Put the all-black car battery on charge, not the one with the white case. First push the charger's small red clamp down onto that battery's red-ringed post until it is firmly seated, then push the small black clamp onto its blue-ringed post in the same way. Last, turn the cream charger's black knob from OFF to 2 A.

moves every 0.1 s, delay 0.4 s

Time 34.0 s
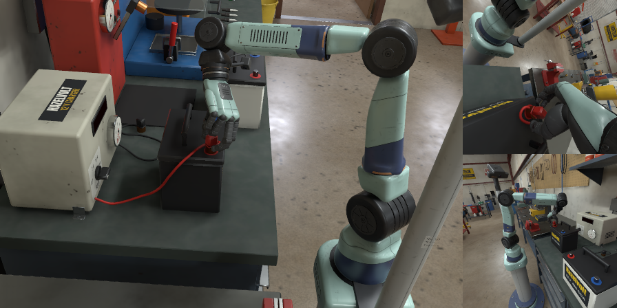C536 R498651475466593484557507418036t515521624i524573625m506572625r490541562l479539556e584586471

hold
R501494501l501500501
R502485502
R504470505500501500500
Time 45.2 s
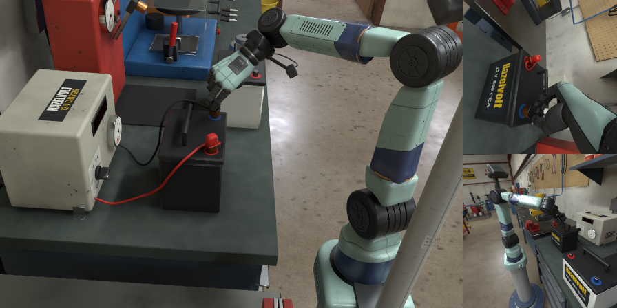C536 R499647512458587524446497416014t515533624i523562625m507563625r490542556l478542551e596583456

R500515500
R501517500
R501522500
R500524501
R500523501
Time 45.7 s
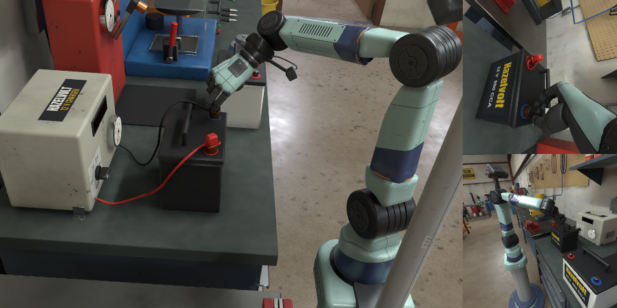C536 R499649512458587524446497416014t514533624i523562625m507562624r490542556l478542551e596583457

R499521501499500498500
R499521502
hold
hold
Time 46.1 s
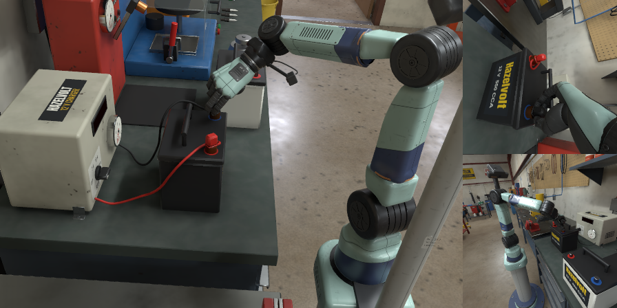C536 R499651512457587524446496416014t510532623i522561624m507562624r490542556l478542551e596583456

R499514502
R499507502
R499500502
R499495502
R500494501
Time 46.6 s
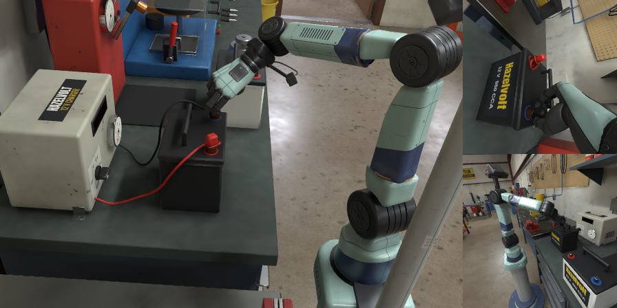C536 R499651512456587524445495416014t510532623i521560624m507561623r490542556l478542551e596583457

R500495501
hold
hold
Rt503518494i499491497m499492497r500501500
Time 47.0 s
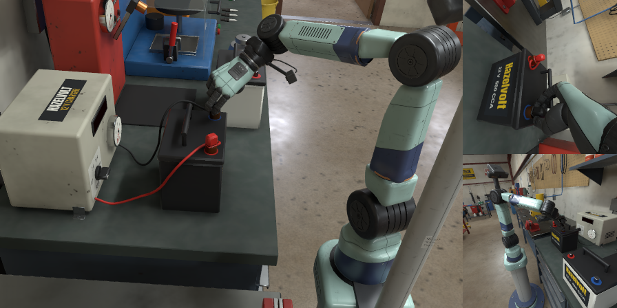C536 R499651512458588523446496416014t512532624i523561625m507562624r490542556l478542551e596583457

Rt501506498i500497499m499497499
Rt500499500i500501500m500501500r500499500
R500498500t500497500i499503500m500503500r500499500
Rt499495500i499505500m500505500
Rt501482500i500517500m500517500r500499502l500499501
Rt501480500i500519500m500518500r500499506l501498505
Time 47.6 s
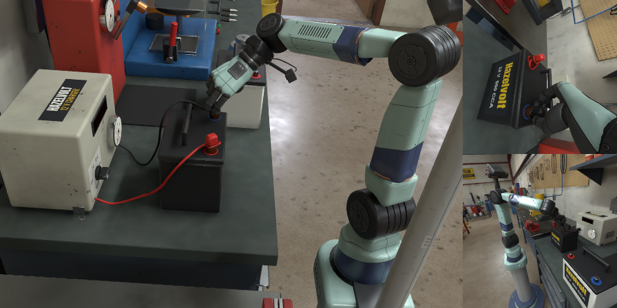C536 R499650512458588523446497416015t513532624i524562625m507563625r490543556l478542551e596583457

Rt502485500i501515500m499514500
Rl500499503
Rm499501500r500500502l500500502
Rr500500502l500500502
